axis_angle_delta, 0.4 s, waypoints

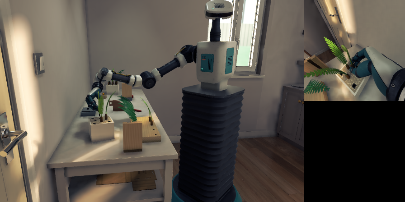R 646 -336 930, 0 72 -69, 100 -1 0, 8, tips 15 34 124, 24 57 125, 6 57 125, -10 43 56, -22 42 51. Base. Camera 1226 662 1269, -69 -68 -26, -71 71 1

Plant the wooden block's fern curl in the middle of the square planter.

position: 0.2 1.2 -1.1; rotation: -0.28 0.26 0.92 4.0; gripper: 0.0; thumb: 0.2 1.3 -0.4; index: -0.2 -0.7 -0.2; middle: 0.0 -0.5 -0.2; ring: 0.0 0.0 0.0; little: 0.0 0.0 0.0
base: 0.0 0.0 0.0
